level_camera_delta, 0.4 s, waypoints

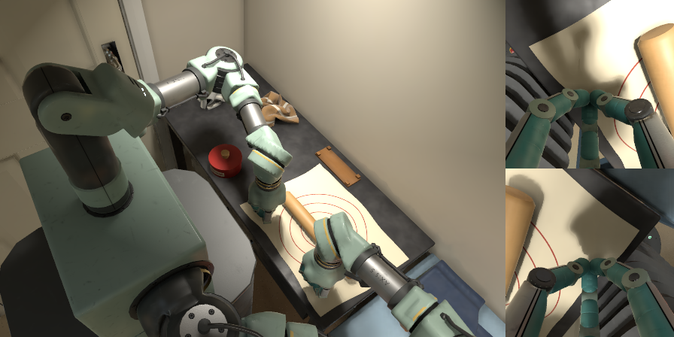R 164 857 314, 0 100 0, -83 0 -56, 0, tips 0 -8 148, 7 4 148, -7 4 148. L 47 856 497, 0 100 0, 83 0 56, 0, tips 0 8 148, 7 -4 147, -7 -4 147. Base. Camera 1732, 1 80 60, 100 -2 0

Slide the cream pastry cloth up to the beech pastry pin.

R500497500500500500509t500517491i481489487m520489487 L500498500500500500505t500485491i482510488m519510487 B500500500
